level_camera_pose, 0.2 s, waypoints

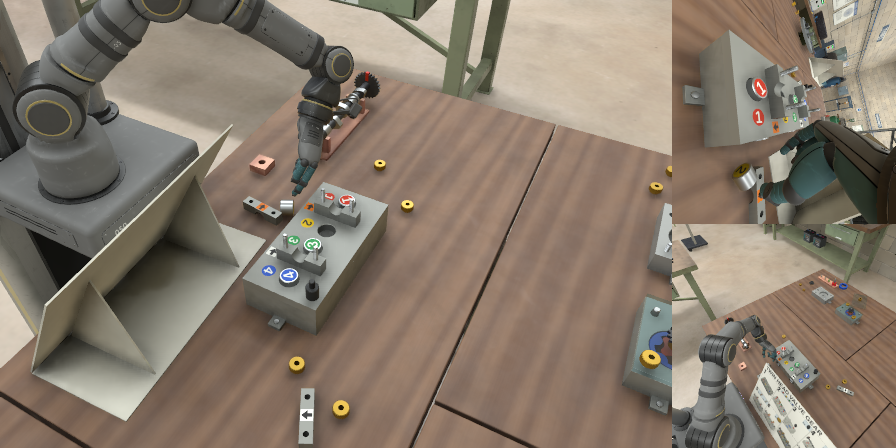R -69 699 821, -40 92 -1, 0 -1 -100, 29, tips 12 11 104, 13 67 106, 5 37 62. Base. Camera 1635, 0 70 71, 100 0 0
R483675455460592499500499400029t500500500i500500500m500500500 B500500500

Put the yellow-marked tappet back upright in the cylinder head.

R483683455461592500500500400028
